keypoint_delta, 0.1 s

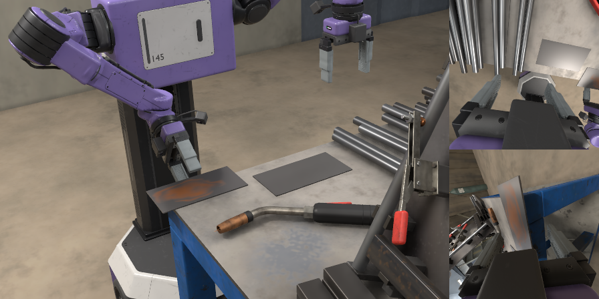R -120 624 1081, 39 56 -73, -26 83 50, 94. L 242 439 1196, 0 100 0, -89 0 -46, 94. Camera 633, -3 46 89, 100 7 0

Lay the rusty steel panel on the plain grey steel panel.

R500500500500500499500500499 L500500500
